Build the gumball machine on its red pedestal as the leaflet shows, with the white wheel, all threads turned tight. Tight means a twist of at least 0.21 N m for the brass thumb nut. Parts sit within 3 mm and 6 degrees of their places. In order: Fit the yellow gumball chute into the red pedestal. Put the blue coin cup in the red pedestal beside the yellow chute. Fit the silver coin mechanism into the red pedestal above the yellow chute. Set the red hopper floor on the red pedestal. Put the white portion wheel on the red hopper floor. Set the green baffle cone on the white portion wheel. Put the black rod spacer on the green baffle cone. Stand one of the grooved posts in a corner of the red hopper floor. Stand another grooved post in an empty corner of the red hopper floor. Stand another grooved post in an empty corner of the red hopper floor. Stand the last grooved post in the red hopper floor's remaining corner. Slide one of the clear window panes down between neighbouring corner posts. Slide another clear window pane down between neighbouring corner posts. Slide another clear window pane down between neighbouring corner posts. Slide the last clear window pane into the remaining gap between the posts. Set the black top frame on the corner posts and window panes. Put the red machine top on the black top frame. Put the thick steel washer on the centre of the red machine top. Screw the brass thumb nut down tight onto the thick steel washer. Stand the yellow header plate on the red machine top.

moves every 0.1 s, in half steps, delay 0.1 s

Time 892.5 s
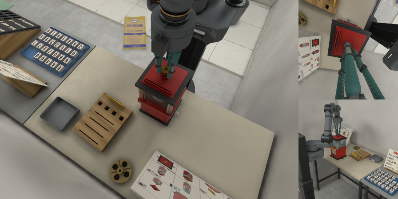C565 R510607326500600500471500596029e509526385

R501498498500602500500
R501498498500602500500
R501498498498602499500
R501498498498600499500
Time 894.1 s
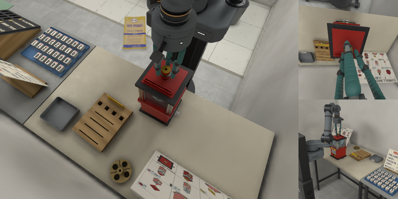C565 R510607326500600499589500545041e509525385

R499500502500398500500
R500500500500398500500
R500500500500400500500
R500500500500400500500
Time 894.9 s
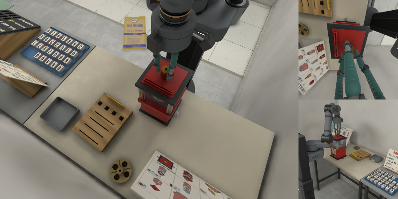C565 R510607326501600499456501590041e509526385

R500500500500398500500
R501500498500400500500
R500500500499400502500
R499500502499398502500
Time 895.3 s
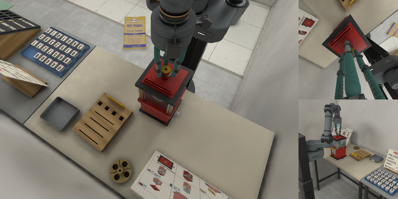C565 R510607326500600499406501533041e509525385

R500500500500398500500
R501500498500398500500
R500500500500400500500
R500500500500400500500
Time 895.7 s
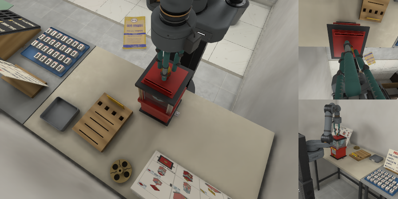C565 R510607326501600499410500457041e509525385

R500500500500398500500
R500500500500398500500
R500500500499400502500
R500500500499400502500
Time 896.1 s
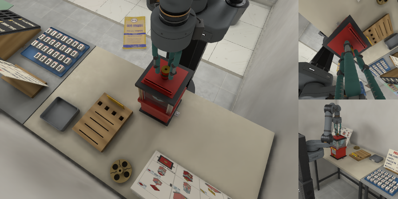C565 R510607326501600499465499406041e509525385

R500500500500398500500
R500500500500398500500
R500500500500406500500
R500500500499442502500
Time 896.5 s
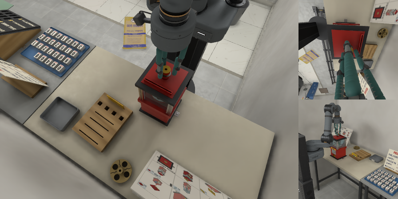C565 R510607326501600499540499408041e509525385

R500500500499480502500
hold
R500500500500500500460
hold
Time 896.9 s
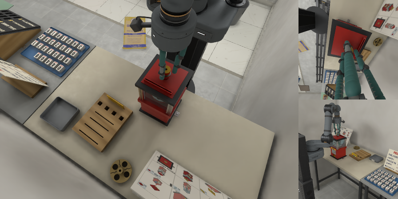C565 R510607326500600499548499412040e509525385

hold
hold
hold
hold
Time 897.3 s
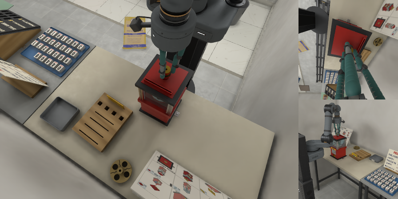C565 R510607326500600499548499412031e509525385

hold
hold
hold
hold
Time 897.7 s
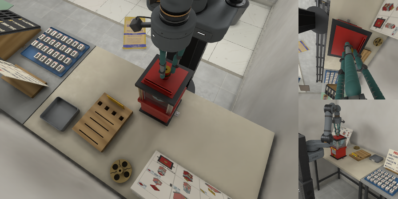C565 R510607326500600499548499412030e509525385

R501500498501544498500
R501500498501588498500e496506501
R501500498500600500500
R501500498501602498500
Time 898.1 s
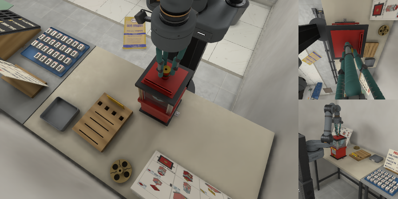C565 R510607326500600499488499401030e509526385

R501500498501602498500
R501500498500602500500
R501500498501602498500
R501500498501600498500
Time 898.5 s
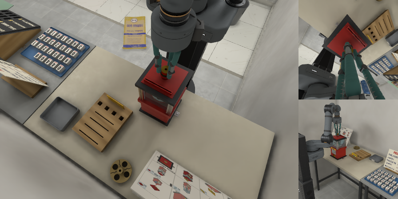C565 R510607326500600499428500431030e509525385

R501500498500600500500
R500498500501602498500
R500498500501602498500
R500498500500602500500e495506503
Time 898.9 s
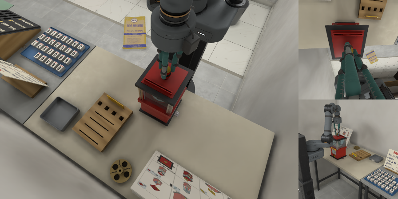C565 R510608326500600500400500501030e509525385

R502498499500602500500
R502498501498602499500
R500498500500602500500
R500498500500602500500
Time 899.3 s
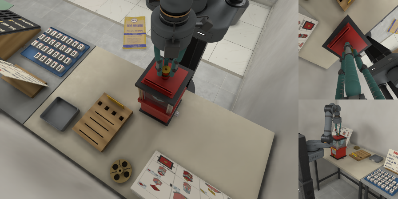C565 R510608326500600500430500571030e509526385

R500498500500600500500
R502498501500600500500
R502498501500602500500
R502498501500602500500
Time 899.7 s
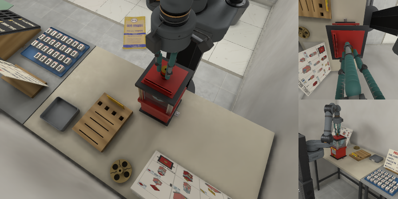C565 R510608326500600500500500600030e509526385

R502498501500602500500
R502498501500602500500
R502498501500600500500
R502498499500602500500
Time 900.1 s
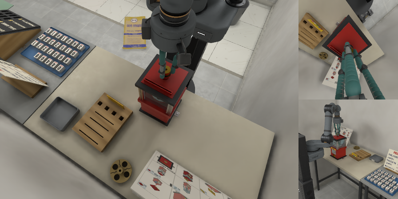C565 R510608326500600500570500572030e509525385

R502498499500602500500
R502498499500594500500
R502498501498558499500
hold
